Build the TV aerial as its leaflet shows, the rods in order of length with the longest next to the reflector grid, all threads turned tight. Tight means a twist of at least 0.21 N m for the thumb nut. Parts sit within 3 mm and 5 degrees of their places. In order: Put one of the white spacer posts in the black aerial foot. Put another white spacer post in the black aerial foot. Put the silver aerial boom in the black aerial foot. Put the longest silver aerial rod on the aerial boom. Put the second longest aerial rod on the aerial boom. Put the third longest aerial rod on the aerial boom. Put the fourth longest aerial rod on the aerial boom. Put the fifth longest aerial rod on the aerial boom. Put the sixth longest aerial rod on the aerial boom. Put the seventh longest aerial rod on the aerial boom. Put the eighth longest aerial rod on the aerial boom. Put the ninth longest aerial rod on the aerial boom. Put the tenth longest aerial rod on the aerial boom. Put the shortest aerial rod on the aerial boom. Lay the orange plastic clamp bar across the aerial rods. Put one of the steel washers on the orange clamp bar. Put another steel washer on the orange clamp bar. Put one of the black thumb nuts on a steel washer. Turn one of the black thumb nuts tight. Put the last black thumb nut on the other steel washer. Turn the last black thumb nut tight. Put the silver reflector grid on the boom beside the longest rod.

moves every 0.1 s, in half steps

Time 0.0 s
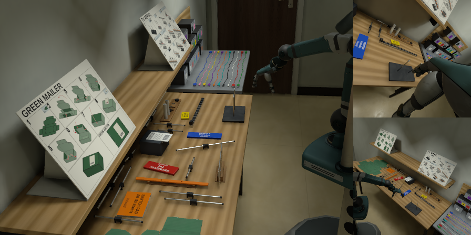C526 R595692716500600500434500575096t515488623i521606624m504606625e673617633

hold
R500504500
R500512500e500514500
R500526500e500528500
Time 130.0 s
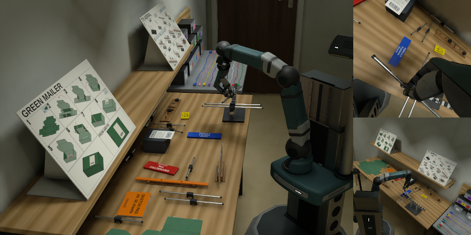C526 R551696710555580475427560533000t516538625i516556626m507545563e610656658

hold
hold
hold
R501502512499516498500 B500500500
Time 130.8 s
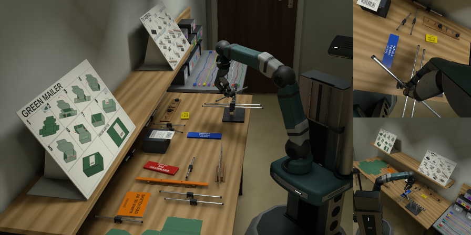C526 R551698716546577457443563553000t516538625i516556626m507545563e606658664

R505514557497574492500
R506514556496574491500
R505516557496572491500
R503522555498568489500
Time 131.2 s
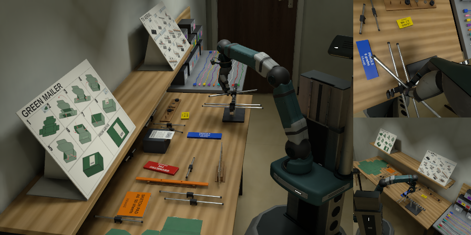C526 R551701728522574436481568571000t516538625i516556626m507545563e602661673

R505526550499564491500
R505534540499554491500
R503542529500540493500
R498544516499522496500
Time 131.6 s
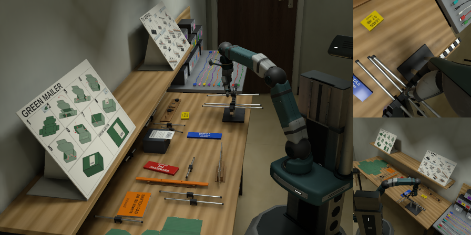C526 R551707736500572431514569571000t516538625i516556626m507545563e601664679

R498538504
R499522498500502500500
hold
hold
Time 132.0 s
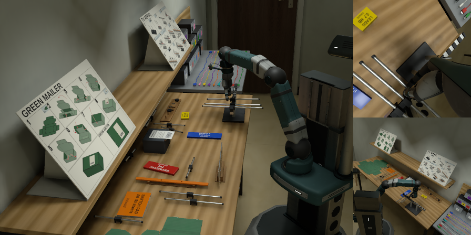C526 R551713737498572431517569571000t516538625i516556626m507545563e601664679

hold
hold
hold
R499500498
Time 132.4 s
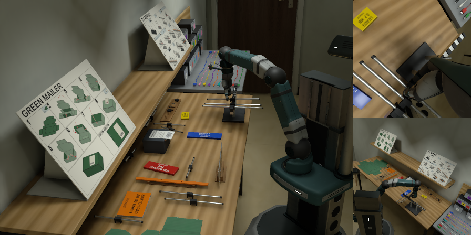C526 R551713737498572431517569571000t516538625i516556626m507545563e601664679

hold
Rt500509497
hold
hold
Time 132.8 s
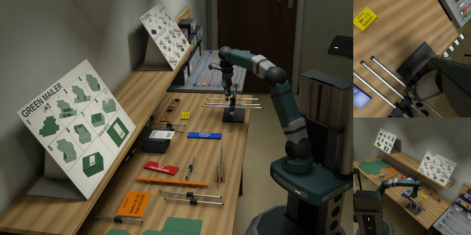C526 R551713737498572431517569571000t515538625i516556626m507545563e601664679

R503500501503500501500
R503502501504502502500
R503504501504502502500
R502508499
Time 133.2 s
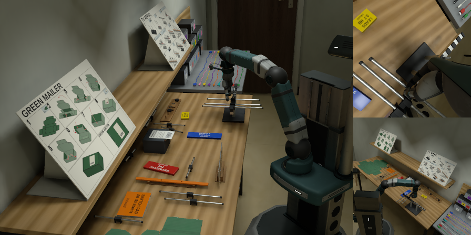C526 R551713737497573432517567572000t514538625i516556626m507545563e602663678

R502512499
R500510500
R497508499
R497504499500498500500
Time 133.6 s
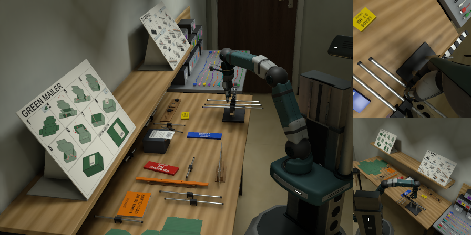C526 R551715737497573432517567572000t514538625i516556626m507545563e602663677

R497502499
R500502500500500500500
R501502502
R502502503
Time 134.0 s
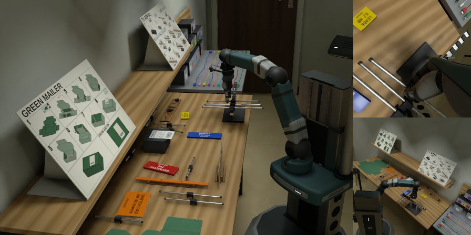C526 R551716737497573432516567572000t514538625i516556626m507545563e602663677

hold
R500504500
hold
Rt502509497
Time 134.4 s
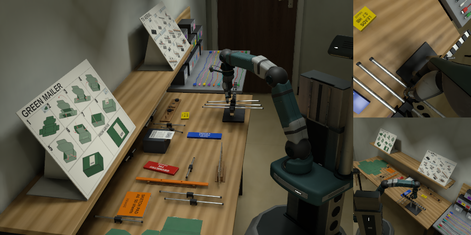C526 R551716737497573432516567572000t515538625i516556626m507545563e602663678

hold
hold
R500494500
R500490500
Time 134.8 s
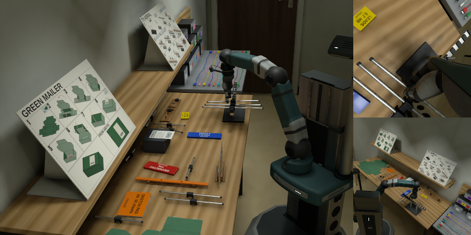C526 R551716737497573432516567572000t515538625i516556626m507545563e602663677

R500490500
hold
hold
hold
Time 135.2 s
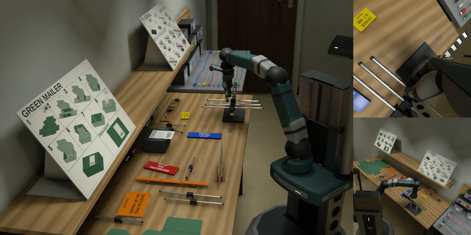C526 R551715737497573432516567572000t515538625i516556626m507545563e602663678

R499502498501502502500
R501502497503504501500
R501504497503504501500
R502504499
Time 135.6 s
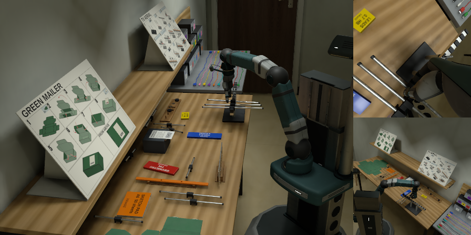C526 R551715737495574433518566573000t515538625i516556626m507545563e602663677

R500504500
hold
R500504500
R500504500
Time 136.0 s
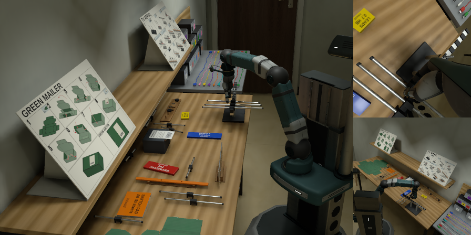C526 R551716737495574433518566573000t515538625i516556626m507545563e603662676

hold
hold
Rt502506498i501493498
Rt500502499i500498499
Rt500499500i500501500
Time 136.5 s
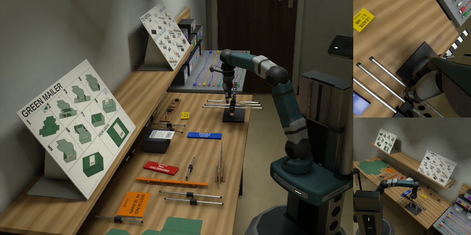C526 R551716737495574433518566573000t515537625i516556626m507545563e603662676

Rt500497500i500504500
Rt500495500i499505500
Ri499505500m500499505
Rt500498500i499502500m500499504
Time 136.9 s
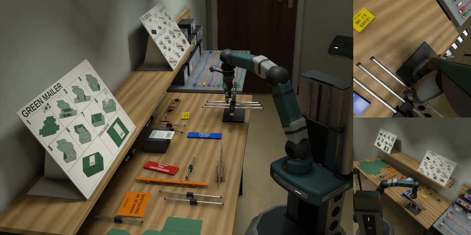C526 R551716737495574433518566573005t515533625i515560626m507544564e603662676

Rm500499508
R501496502
R502478513500502500500t500501500m499501504
R501458519500506500500m499500502
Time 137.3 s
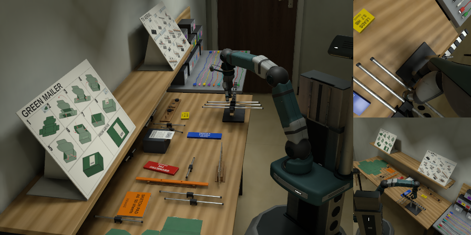C526 R551715738495574433518566573005t515532625i515561626m507543571e602663677

R487454480502508499500m500500502
R471460428503508498500m500500502
R462474389504508499500m500500502
R461490377504508499500
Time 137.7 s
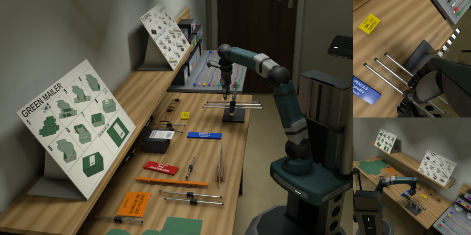C526 R546707727491576435522565573004t515533625i515561626m506543574e604660670

R462502374503506498500
R463506373504504499500
R464512375
R464516375504500499500
